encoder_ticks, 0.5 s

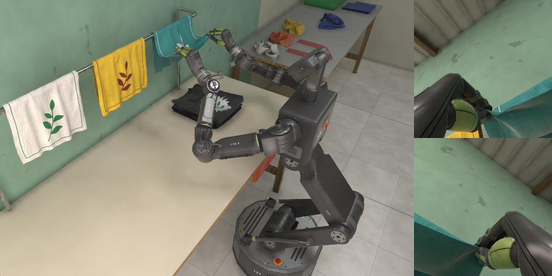R joints 71 33 -50 109 -31 -51 76, 611 -120 1271, 99 10 -1, 1 0 100, 0, tips 15 44 124, 21 51 126, 5 49 127, -12 47 122, -28 49 109. L joints 71 34 -50 109 -31 -50 76, 610 124 1273, 100 -10 0, 0 0 -100, 0, tips 15 -43 124, 22 -51 126, 5 -47 126, -12 -47 121, -28 -88 110. Torso joints 338. Base. Camera -267 1301 1968, 40 -66 -63, -84 -54 3
2852,2423,1477,3287,1700,1471,2908,0,15,44,124,21,51,126,5,49,127,-12,47,122,-28,49,109,2852,2431,1479,3289,1694,1475,2914,0,15,-43,124,22,-51,126,5,-47,126,-12,-47,121,-28,-88,110,338,0,0,2048

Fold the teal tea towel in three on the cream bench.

3087,2402,1476,3209,2094,1367,2700,0,20,79,104,19,28,115,5,37,120,-13,47,122,-27,49,109,3087,2411,1479,3216,2099,1370,2703,0,20,-79,103,19,-28,115,5,-36,119,-13,-48,122,-27,-88,110,338,0,0,2048
